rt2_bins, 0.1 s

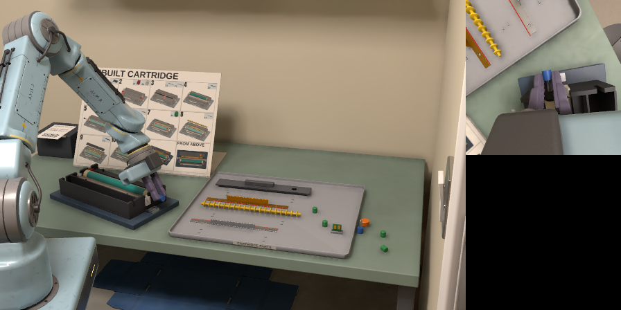R 313 405 838, 42 -35 -84, -64 -77 0, 12. Base. Camera 447 -1078 1529, 3 93 -37, 100 -4 -2

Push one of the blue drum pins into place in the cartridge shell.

0 127 129 128 129 129 128 231 128 128 128
